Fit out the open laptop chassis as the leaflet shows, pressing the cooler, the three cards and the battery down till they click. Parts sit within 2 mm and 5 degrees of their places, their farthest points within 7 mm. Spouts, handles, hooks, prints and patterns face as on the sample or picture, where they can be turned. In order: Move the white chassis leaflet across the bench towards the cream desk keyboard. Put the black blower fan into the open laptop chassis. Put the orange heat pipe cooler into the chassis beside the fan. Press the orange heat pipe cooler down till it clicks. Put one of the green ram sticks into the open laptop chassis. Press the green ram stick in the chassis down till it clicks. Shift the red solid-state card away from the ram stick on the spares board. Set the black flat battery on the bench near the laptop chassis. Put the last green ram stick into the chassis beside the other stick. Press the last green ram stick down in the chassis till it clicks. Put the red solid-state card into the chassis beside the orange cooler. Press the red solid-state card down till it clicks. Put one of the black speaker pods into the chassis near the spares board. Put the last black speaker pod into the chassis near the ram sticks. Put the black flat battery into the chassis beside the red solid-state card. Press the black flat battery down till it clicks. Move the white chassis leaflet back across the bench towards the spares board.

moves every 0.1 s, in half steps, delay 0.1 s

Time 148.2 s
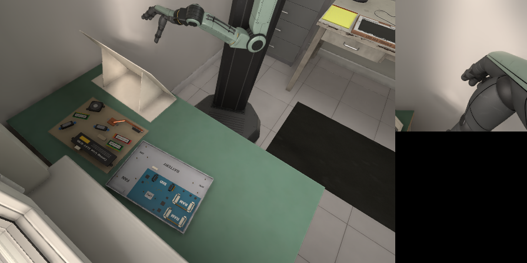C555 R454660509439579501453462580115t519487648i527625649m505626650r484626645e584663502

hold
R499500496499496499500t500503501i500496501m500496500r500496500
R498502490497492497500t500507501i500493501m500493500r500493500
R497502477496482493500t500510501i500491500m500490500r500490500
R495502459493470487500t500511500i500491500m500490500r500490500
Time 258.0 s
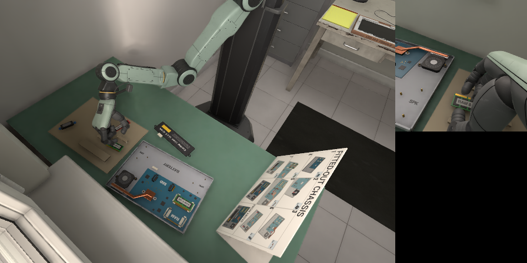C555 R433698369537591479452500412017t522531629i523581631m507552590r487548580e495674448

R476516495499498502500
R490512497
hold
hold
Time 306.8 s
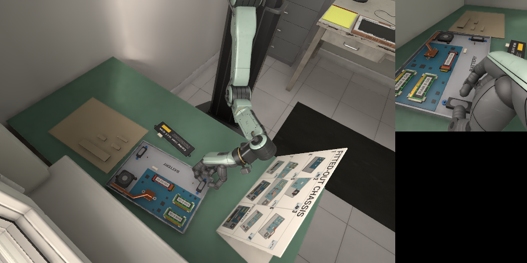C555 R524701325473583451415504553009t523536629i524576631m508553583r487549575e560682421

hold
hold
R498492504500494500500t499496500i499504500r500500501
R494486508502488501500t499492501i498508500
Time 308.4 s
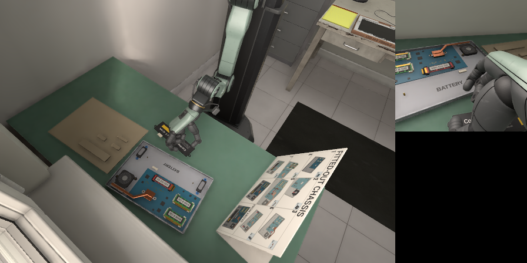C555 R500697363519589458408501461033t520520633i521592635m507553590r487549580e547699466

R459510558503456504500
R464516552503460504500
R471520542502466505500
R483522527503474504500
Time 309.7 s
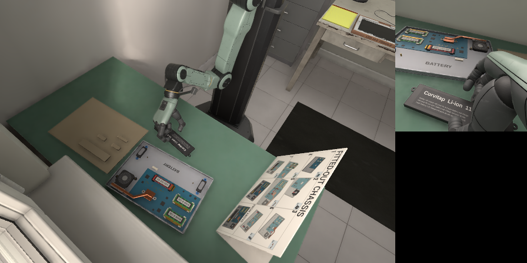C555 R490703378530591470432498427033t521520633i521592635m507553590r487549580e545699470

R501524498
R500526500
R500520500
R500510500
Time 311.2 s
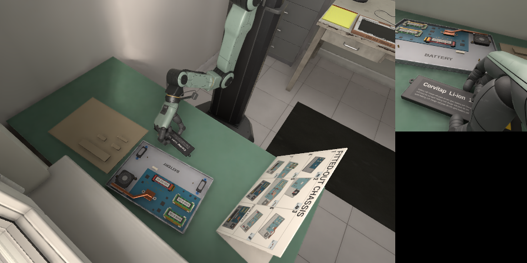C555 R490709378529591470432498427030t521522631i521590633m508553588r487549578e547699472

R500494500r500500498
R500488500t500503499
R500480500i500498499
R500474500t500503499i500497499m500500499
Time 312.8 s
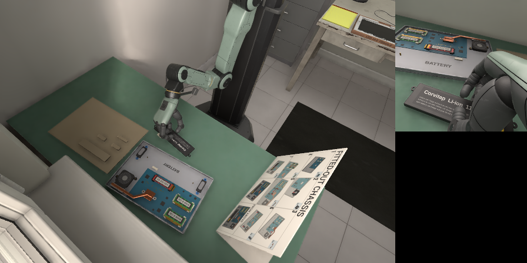C555 R490703379529591470432498427008t522535629i524572631m508553589r487548580e545699470

Rt500504500i500495500
Rt500504500i500495500
Rt500503500i501495500
Rt500504500
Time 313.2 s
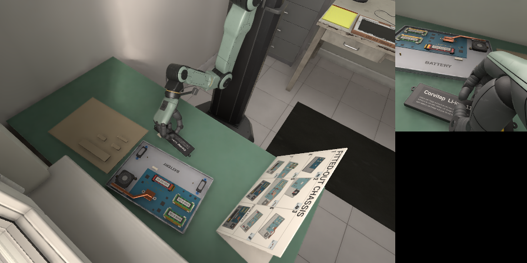C555 R490703379529591470432498427000t522540629i525566631m508553589r487548580e545699470

Rt500504500i500501500
Rt500499500i499509500
Rt500494500i498512500
Rt500490502i498513500
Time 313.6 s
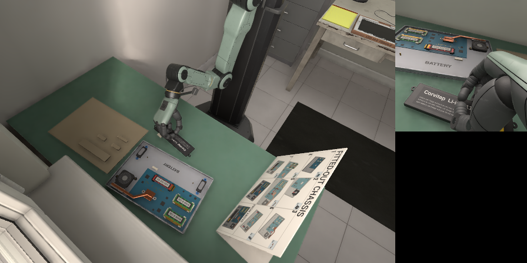C555 R490703379529591470432498427000t522543629i525567631m508553589r487548580e545699470

Rt500489502i498511500
Rt500490500i499511499
Rt500490499i499510499
Rt498489504i498510505
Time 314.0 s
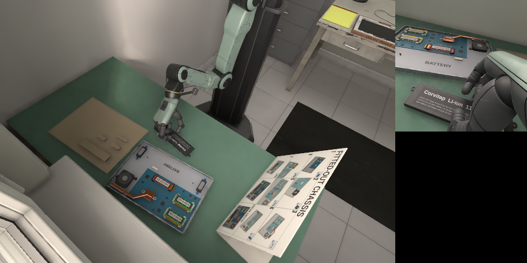C555 R490703379529591470432498427021t522529630i523584630m508553589r487548580e545699470

Rt497492505i498507506
Rt497496503
Rt499498502
hold
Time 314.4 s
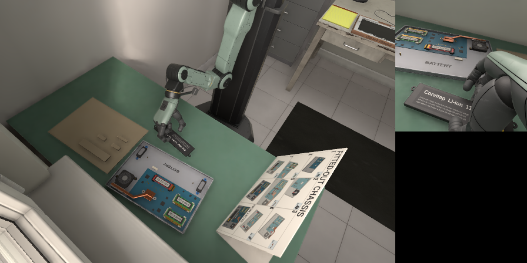C555 R490703379529591470432498427034t519519634i521593636m508553589r487548580e545699470

Rt500500501
Rt501500500
hold
hold
hold
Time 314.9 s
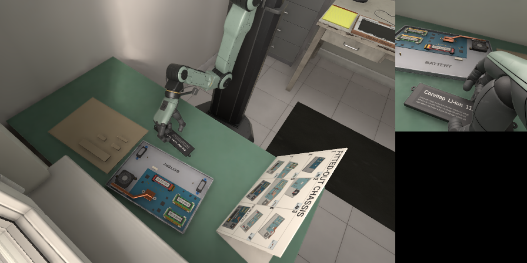C555 R490703379529591470432498427035t520519635i521593636m508553589r487548580e545699470

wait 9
R500508500
R501518498
R501524498498498499500
R500526500
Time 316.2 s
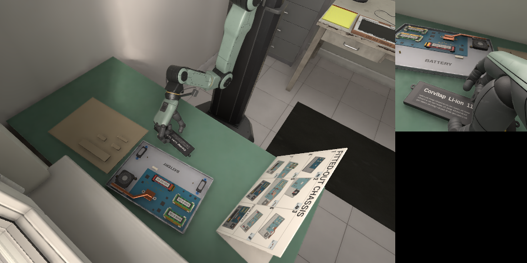C555 R491705378529591470432498427035t520519635i521593636m508553589r487548580e546699471

R500522500
R500514500
R500508500
hold
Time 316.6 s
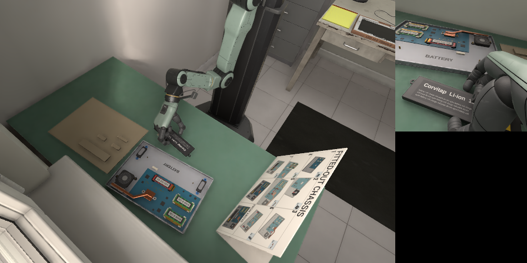C555 R490709378530590470432498426035t522519634i521593636m508553589r487548580e547699472

hold
Rt500504494i501497494
Rt500505494i501495494
Ri500498498
Rt499501502i500497501
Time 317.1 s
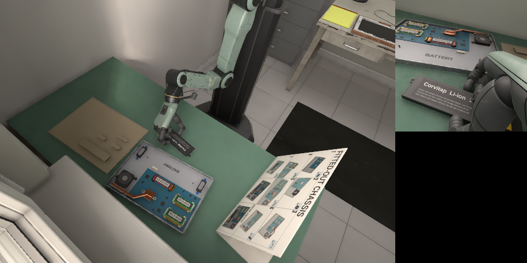C555 R491710378530591470432498426030t522522630i522591631m508553589r487548580e547700472

R500498500500500500500t500507502i501491499m500500497r500500497
Rt501514499i503485495m500499496r500500496
Rt501516497i502484495
Rt501514496i502486495m500500496r500500497
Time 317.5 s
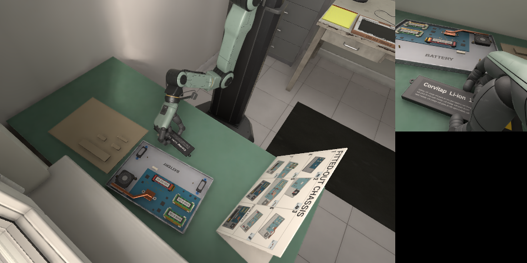C555 R490709378530591470432498426028t522523632i522589632m508553587r487549577e547699472

R500500500m500500496r500500497
R500494500t501515496m500500496r500500497
R500486500i503485495m500500496r500501497
R500476500m500500496r500501497
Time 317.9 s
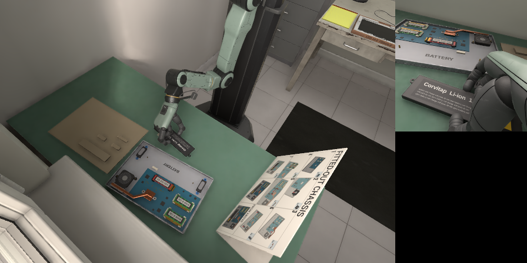C555 R490709378530591470432498426028t522524632i522589632m508552581r487549573e547699472

R500474500
R500476500m500501497r500501497
R500482500
hold
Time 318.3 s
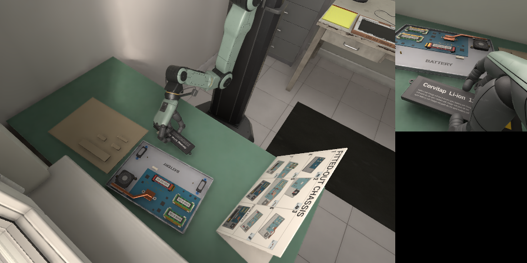C555 R491704378530591470432498426028t522524632i523589632m508553577r487550569e545699470

Rm500501499r500502499
hold
hold
R501492498
R499484493500498500500
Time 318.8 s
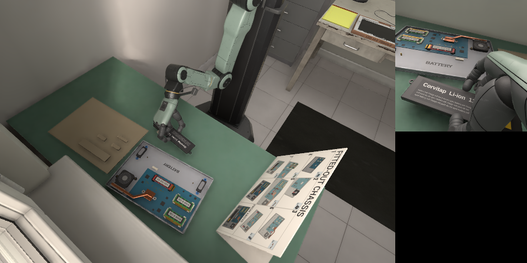C555 R491703378530591470432498426029t522524632i523589632m508554576r487552568e544699470

R500478478500494500500
R500478458500492500500
R498482435502492501500
R499490420502490501500
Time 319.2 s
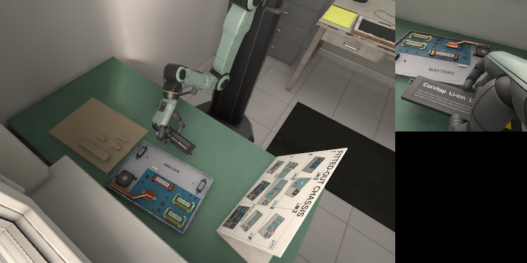C555 R490699371531591472436498423029t522524632i523589632m508554576r487552568e538697462

R498496412500488500500
R498502412499488502500t502516495
R498510421499488502500
R498516435499490502500
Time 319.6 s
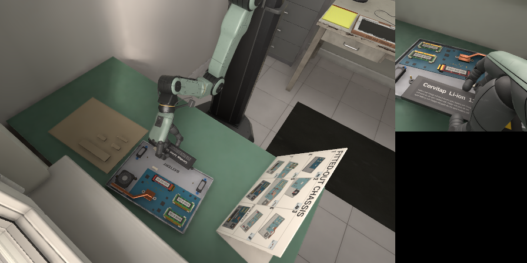C555 R490698354533591475442499418029t522524632i523589632m508554576r487552568e532693452

R498520457497492501500
R500522478497494501500
R499516493
R499508497500498500500
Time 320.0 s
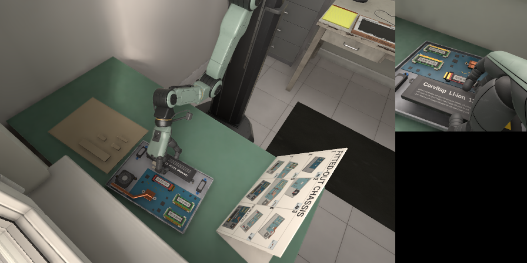C555 R490703344535591478449498414029t522524632i523589632m508554576r487552568e530691446

hold
hold
hold
R499500502503500499500
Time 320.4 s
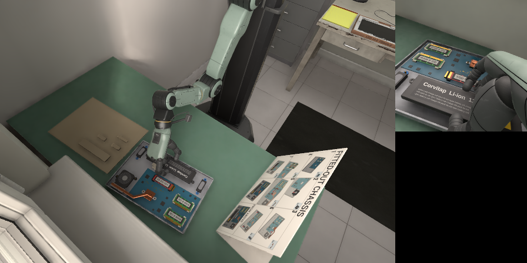C555 R490704343535591478449499414029t522524632i523589632m508554576r487552568e529691446

R500504500506500496500
R500506500
R500510500503500499500
R500510500
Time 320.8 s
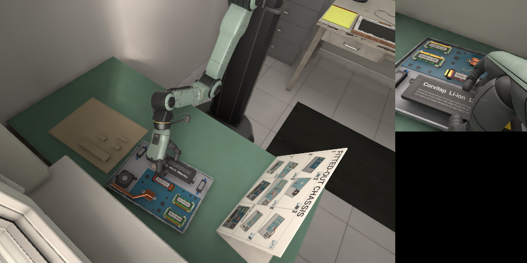C555 R490705343537591480449502414029t522524632i523589632m508554576r487552568e529690445

R500506500
R500506500
hold
hold
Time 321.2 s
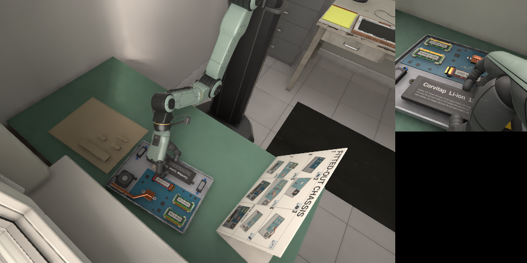C555 R490707343537591481449502414029t522524632i523589632m508554576r487552568e529690445

R499500502501500498500
hold
hold
R500502500t501508498i500492498
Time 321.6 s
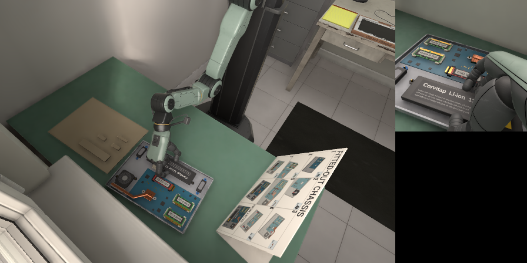C555 R490707343537591481450503414029t522524632i523589632m508554576r487552568e529690445

Rt501500500i500499500
Rt500499501i500501501
Rt498499501i500501502
Rt497499503i499501503
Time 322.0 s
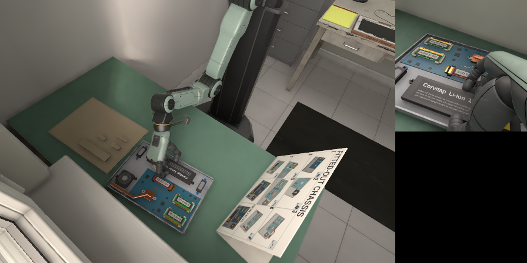C555 R490707343537591481450503414030t522523632i523590633m508554576r487552568e529690445

hold
R500494500t498499503i500501502
R500484500t497498502
R498476495496502503500t501498501m500500501r500500501
